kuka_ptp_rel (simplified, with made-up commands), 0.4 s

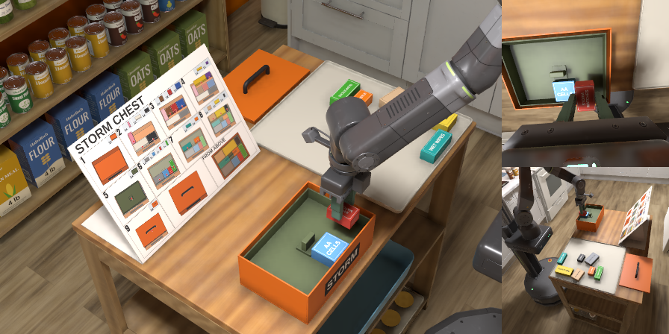R joints -46 31 98 -1 51 46, 406 265 152, 1 0 -100, 0 -100 0, 35. Torso joints 506. Camera -40 1092 1215, 44 -54 -71, -80 -60 -4

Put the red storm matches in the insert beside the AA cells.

PTP_REL {A1 -0.76, A2 0.10, A3 0.48, A4 -0.01, A5 -0.58, A6 0.76}
GRIP(28.9)
